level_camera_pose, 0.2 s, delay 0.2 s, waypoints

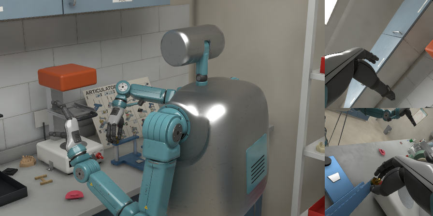R -206 714 1867, 0 100 -1, -43 -1 -90, 29, tips 15 25 124, 24 69 125, 6 69 125. L -376 499 1505, -80 -22 56, -24 97 5, 96, tips 15 12 123, 21 -106 124, 4 -106 125. Base. Camera 1735, 0 29 96, 100 1 0
R448679717500600499457499410029t500500500i500500500m500500500 L406625626420478556476597505096t500500500i500500500m500500500 B500500500

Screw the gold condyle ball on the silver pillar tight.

R448679717500600500463500407029
